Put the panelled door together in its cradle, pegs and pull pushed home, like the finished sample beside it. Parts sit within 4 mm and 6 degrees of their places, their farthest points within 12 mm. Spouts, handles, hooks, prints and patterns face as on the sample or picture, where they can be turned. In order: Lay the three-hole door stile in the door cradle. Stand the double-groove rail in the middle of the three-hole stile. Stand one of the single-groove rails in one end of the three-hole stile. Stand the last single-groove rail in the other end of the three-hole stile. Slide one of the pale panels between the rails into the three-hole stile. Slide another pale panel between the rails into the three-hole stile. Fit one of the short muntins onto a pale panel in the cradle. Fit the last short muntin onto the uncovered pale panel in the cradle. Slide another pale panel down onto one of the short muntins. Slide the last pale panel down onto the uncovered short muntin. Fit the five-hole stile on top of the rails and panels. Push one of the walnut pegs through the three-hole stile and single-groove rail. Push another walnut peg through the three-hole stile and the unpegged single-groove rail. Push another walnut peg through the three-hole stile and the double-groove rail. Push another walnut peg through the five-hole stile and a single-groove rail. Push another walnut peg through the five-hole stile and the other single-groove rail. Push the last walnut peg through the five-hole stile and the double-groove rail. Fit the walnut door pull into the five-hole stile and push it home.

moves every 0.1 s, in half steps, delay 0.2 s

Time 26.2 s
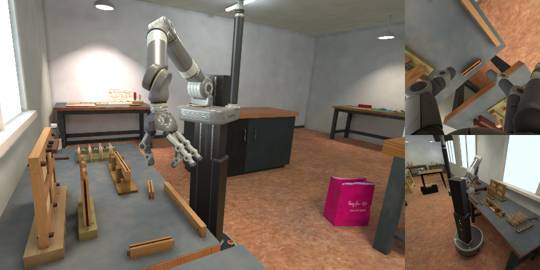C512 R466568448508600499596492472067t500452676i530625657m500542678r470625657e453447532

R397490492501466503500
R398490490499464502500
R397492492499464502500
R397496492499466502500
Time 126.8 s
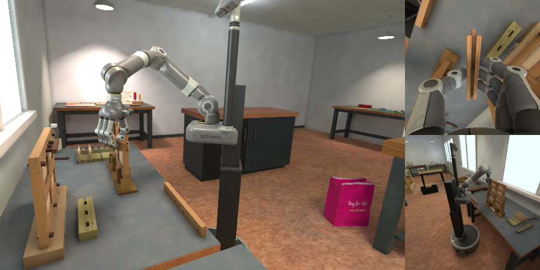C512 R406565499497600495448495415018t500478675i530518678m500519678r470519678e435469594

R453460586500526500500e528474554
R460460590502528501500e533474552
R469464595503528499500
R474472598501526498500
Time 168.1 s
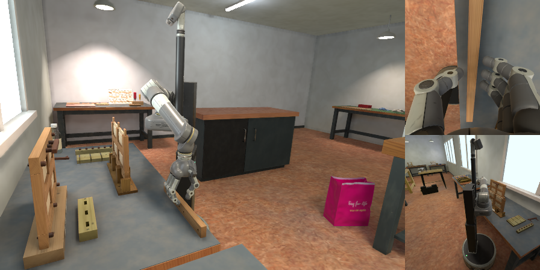C512 R483625491496600497412495452037t500469676i530529678m500529678r470529678e434515567

R500520500t500505500i500495500m500495500r500495500
R500506500t500505500i500495500m500495500r500495500
Rt500505500i500495500r500495500
Rt500505500i500495500m500495500r500495500
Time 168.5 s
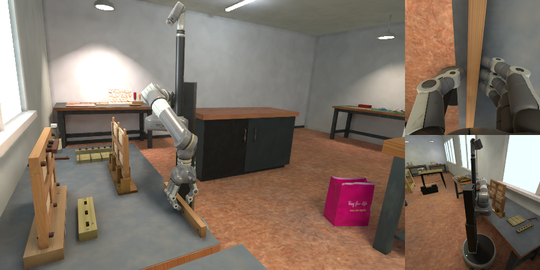C512 R483631491496600497412495452026t500474676i530523678m500524678r470523678e435519566

Rt500501500i500495500m500495500r500499500
Ri500500499m500499500
Rt500508497i500496498m500498499r500496498
Rt500517493i500493497m500494497r500491497
Rt500523490i500489496m500490496r500488496
hold
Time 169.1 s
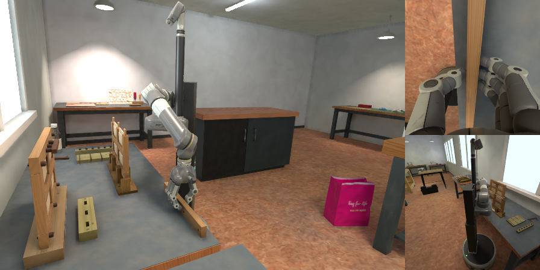C512 R483631491496600497412495452020t500477676i530520678m500520678r470520678e435519566

Rt500520492
R500496500i500489496r500488496
R500486500
R500472500
R499458502
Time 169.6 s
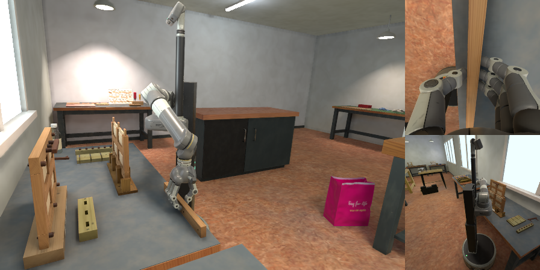C512 R483631491496600497412495452018t500479675i530520678m500520678r470519678e435519566

R499448502
R495444504
R489444512
R472442526e457450516
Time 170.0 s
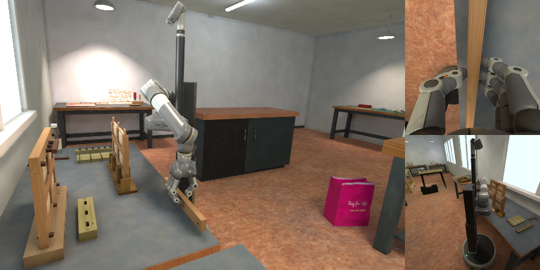C512 R483622491496600497412495452018t500479675i530520678m500520678r470519678e434513567

R453438540
R441436550
R439436553
R440438556503500499500
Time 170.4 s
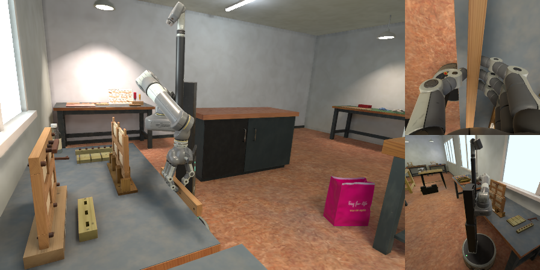C512 R476610496496600497412495452018t500479675i530520678m500520678r470519678e425501571

R438438555
R435438556
R437438557
R438438555e452444563
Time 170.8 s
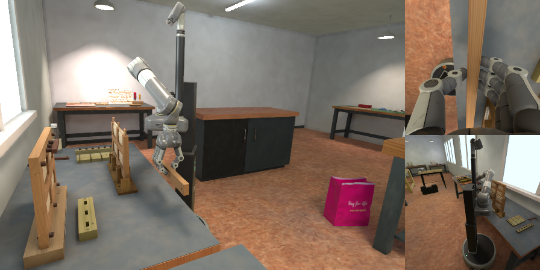C512 R463596508497600497412496452018t500479675i530520678m500520678r470519678e411484582

R436436554e455448566
R436438554
R436438554
R438438555
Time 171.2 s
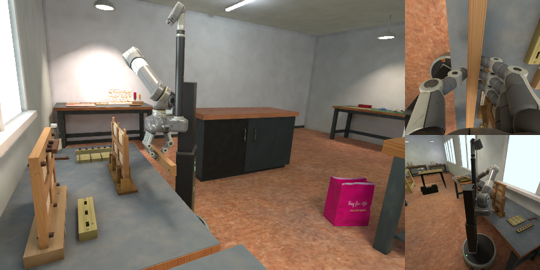C512 R449582520497600497412495452018t500479675i530520678m500520678r470519678e401471597

R436438554
R435440553e483456582
R435440553e487460582
R435440553e495462584
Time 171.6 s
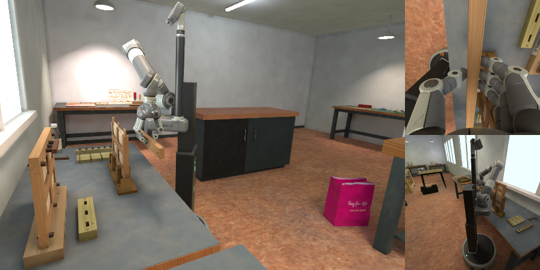C512 R434568533497600497412495452018t500479675i530520678m500520678r470519678e395458615

R433442552e503466583
R431444551e508468582
R428444552e527466581
R424448552e558460573
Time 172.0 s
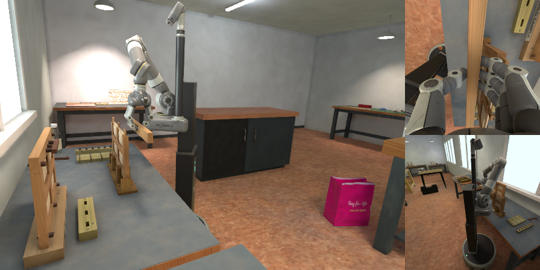C512 R420556545497600497412495452018t500479675i530520678m500520678r470519678e394450634

R422454551e586458560
R418462546e582468542
R413474544m500489496
R413494544
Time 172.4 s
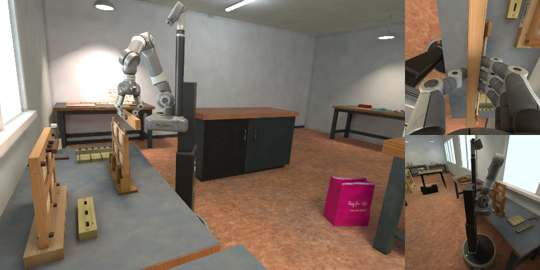C512 R403545556497600497412496452018t500479675i530520678m500520678r470519678e406441651

R419510540
R442518532
R465522522
R484514512
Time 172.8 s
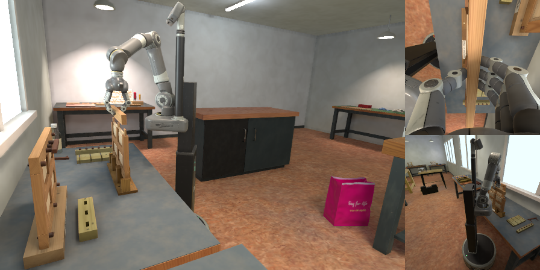C512 R384543566497600497412496452018t500479675i530520678m500520678r470519678e412439657

R495504504
hold
hold
R514504508499500502500
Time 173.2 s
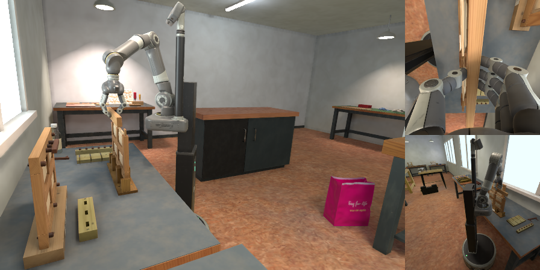C512 R379546569497600498412496452018t500479675i530520678m500520678r470519678e410439658

R526510514498500504500
R529512518500500504500e546490502
R524512515501498503500e538492500
R510512507
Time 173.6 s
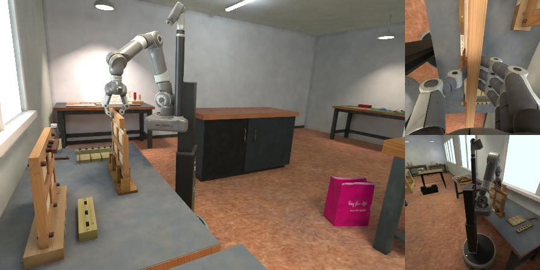C512 R383548571495600497412494452018t500479675i530520678m500520678r470519678e415438658

R504510502
R500508500
R500508500
R500512500
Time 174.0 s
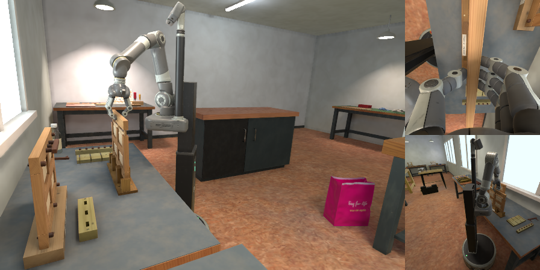C512 R385550572494600497413494451018t500479675i530520678m500520678r470519678e419437658

R500514500
R502510501
R502506501
hold
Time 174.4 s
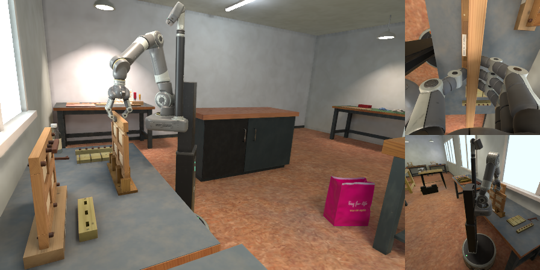C512 R385553572494600497413494451018t500479675i530519677m500519678r470519678e416438657

hold
R500506500
R500514500
R500518500
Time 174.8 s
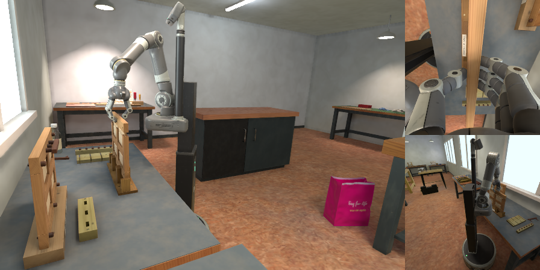C512 R385553572494600497413494451018t500479675i530519677m500519678r470519678e416438657

R499518502
R500518500
R501518498501502503500
R500518500
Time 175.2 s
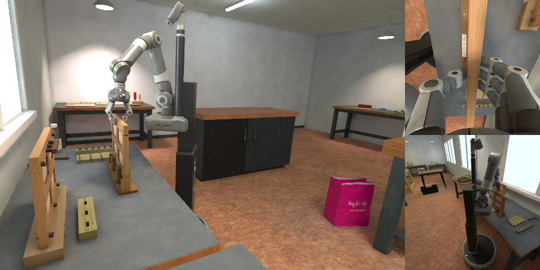C512 R385557572494600497413494451018t500479675i530519677m500519678r470519678e413438657

R501518503
hold
hold
R499502502
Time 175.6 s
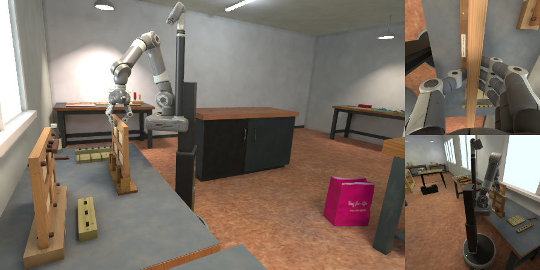C512 R385559572493600497413493452017t500479675i530519677m500519677r470519678e411439656

R499496502
R499496502
hold
hold
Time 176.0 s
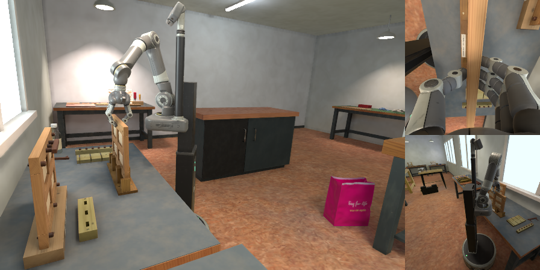C512 R385560572493600498413493452017t500479675i530519677m500519677r470519678e411439656

R499496502
Rt500513496i500497500m500493498r500495498
Rt500498503i500523507m500511504r500511504
Rt500463509i500560504m500537508r500562503
Rt500443506i500589487m500560503r500591487
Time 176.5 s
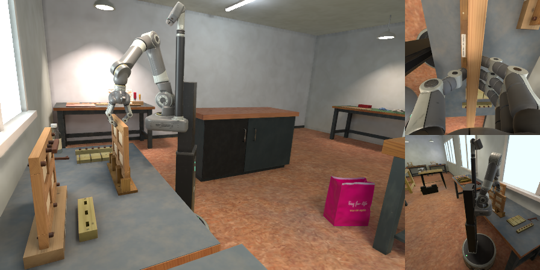C512 R385559572493600498413493452018t500479675i530520678m500520678r470520678e411439656

Rt500438499i500579476m500552498r500589474
Rt500456493i500543481m500536494
Ri500517489m500519495
Rt500486495i500510492m500511497
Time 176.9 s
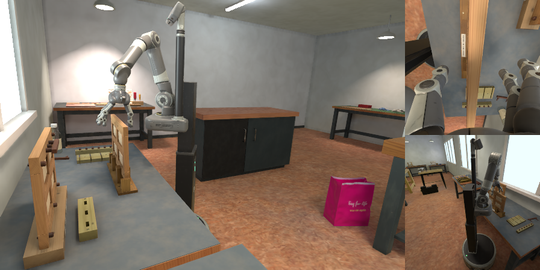C512 R385559572493600498413493452127t500426683i530609669m500576682r470612667e411439656

Ri500509493m500505498r500502498
R500492500t500504498i500508494m500493499
R500474500t500511499i500504497m500489499
R500458500m500489499
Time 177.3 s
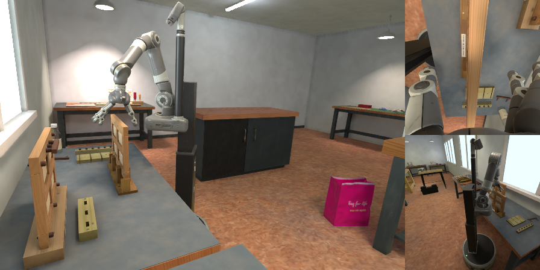C512 R385559572493600498413493452152t500408677i530622659m500590679r470624658e411439656

R502454501t500509498m500490499
R501456503t500508499m500488500
R499462502t500507500m500488500e598494471
R500468500t500507500m500487500e590498469
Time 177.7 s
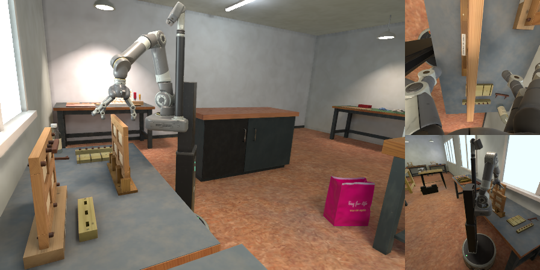C512 R385550572493600497413493452130t500421676i530625657m500575678r470622659e421437657

R504478497t500507500m500488500e547502485
Rt500507500m500488500e513500498
Rt500508500m500488500
R499500502t500509500m500488499
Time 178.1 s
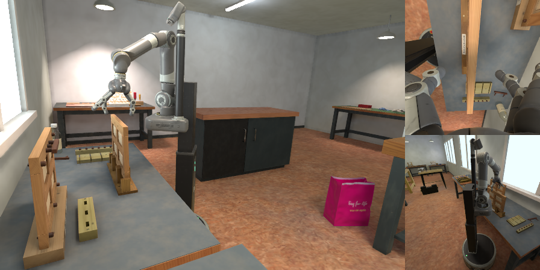C512 R386544572493600497413493452107t500429676i530625657m500559678r470622659e438436651

Rt500509500m500488494
Rt500510500m500488488
Rt500510500m500487484
Rt500510500m500489488
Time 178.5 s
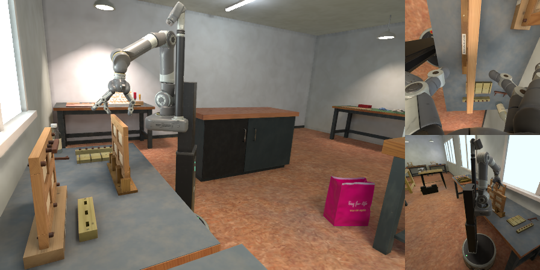C512 R385544572493600498413493452083t500438676i530625657m500544674r470622659e438436651

R500492500t500510499m500490493e499492502
R500476500t500511493m500490498e500476500
R499460502t500512488m500488500e504462500
R501450503t500512484m500495500e510458499
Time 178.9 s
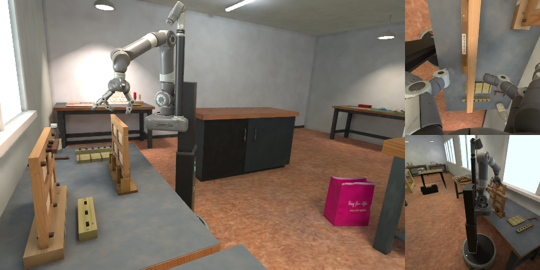C512 R385543572493600498413493452058t500449676i530625657m500530660r470622659e438436652

R502448501t500512487m500495500e515460497
R502456501t500509492m500497500e507460499
R500464500t500507497e495460502
R500476500t500506500e479460505
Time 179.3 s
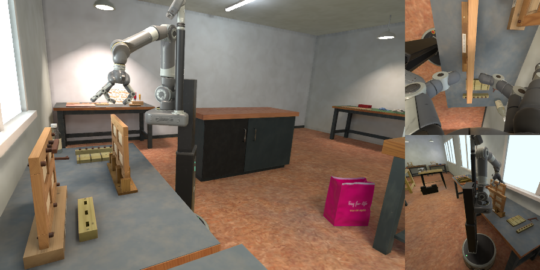C512 R385532572493600497413493452033t500465659i530625657m500522660r470622659e440427651

R499490502t500505501e484476505
R500498500t500507501e495494502
hold
Rt500505500
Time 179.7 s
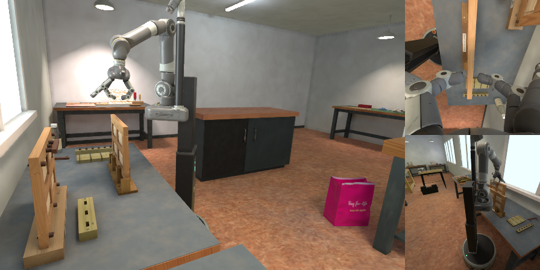C512 R385527572493600498413493452025t500471658i530625657m500519660r470622659e437419652

Rt500501499i500499501m500498499
Rt500503498i500495504m500493497r500499500 B499500500
Rt500501499i500499500m500498499r500502498 B492500500
Rt500503499i500496503m500495498r500500499 B480500501
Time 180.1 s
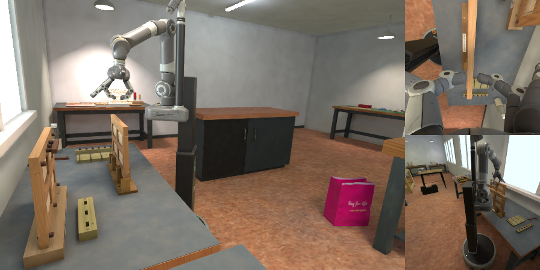C512 R385527572493600498413493452019t500477658i530625657m500519660r470622659e437420652

Rt500501501i500503497m500504502r500503497 B467500501
Ri500503498 B456500500
Rr500503497 B448500500
Rm500502500 B443500500
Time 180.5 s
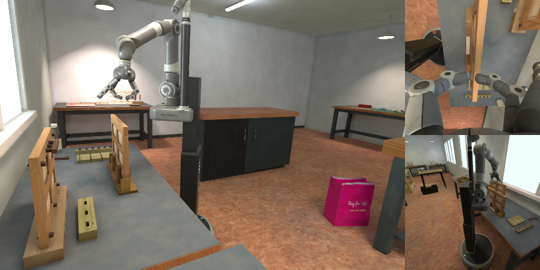C512 R393527572494600498413493452013t500479657i530622659m500515659r470618663e445420651

B440500500
B440500500
Rr500506495 B444500501
B451500501
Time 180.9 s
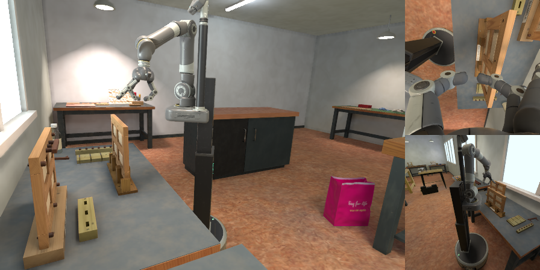C512 R422527570493600498413493452017t500479658i530625657m500519660r470616665e471420650

B460500500
Rr500505496 B471500500
Rr500505496 B484500500
Rr500505496
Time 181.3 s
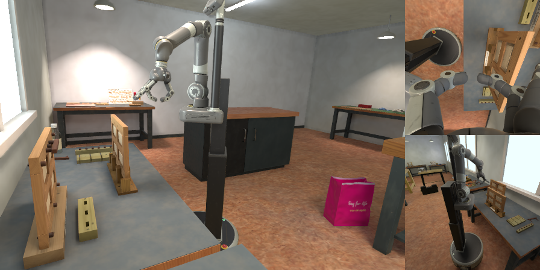C512 R443527569493600498413493452017t500478658i530625657m500519660r470618663e493420648

Rr500504496
Rr500503497
hold
hold
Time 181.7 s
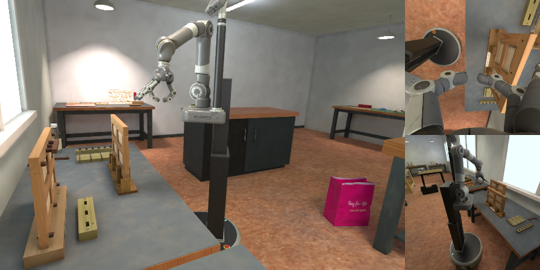C512 R445527569493600498413493452017t500479658i530625657m500519660r470623659e497420648

hold
hold
R488512518500506500500
R475524539500512500500
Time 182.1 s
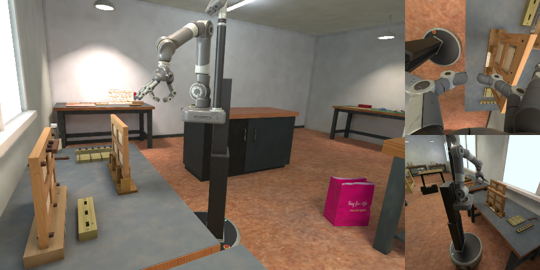C512 R445527569493600498413493452017t500479658i530625657m500519660r470624657e497420648

R461536554500518500500
R452544567500524500500
R447548573498526499500
R446548575500526500500
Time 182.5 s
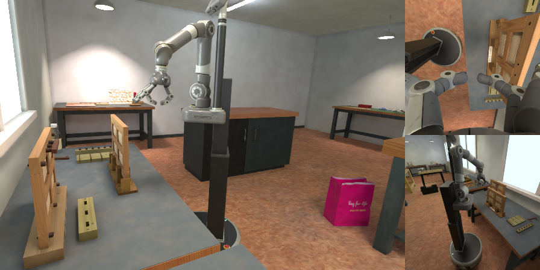C512 R438534578493600498408493462017t500479658i530625657m500519660r470625657e498420648

R447550576500526500500
R446550575499526502500
R447548573501526503500
R445548572502524501500
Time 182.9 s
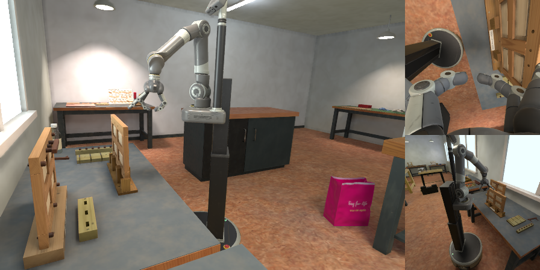C512 R426545595494600499402494481017t500479658i530625657m500519660r470625657e491419651

R442550573500524500500
R441550571499526502500
R442548569501526503500
R442548569502524501500
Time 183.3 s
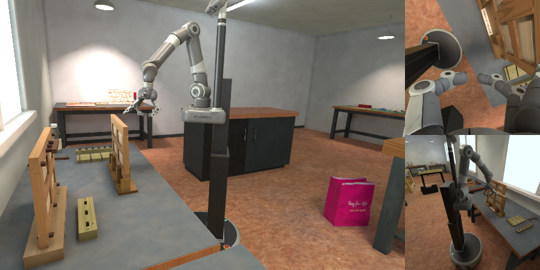C512 R414556611494600500400494501017t500479658i530625657m500519660r470625657e475421659

R438548569502524501500
R433548568501524503500e435528535
R434548567501524503500
R433548564501524503500
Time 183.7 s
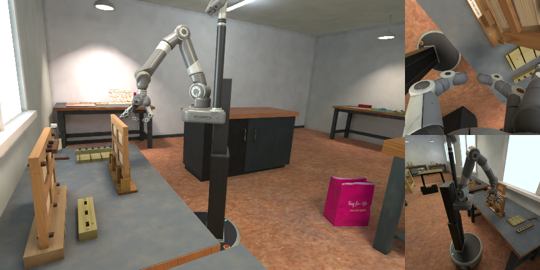C512 R400567627495600501402494520017t500479658i530625657m500519660r470625657e460426667

R430546562502524501500
R428546561502524501500
R426546560501524503500
R426546560501524503500
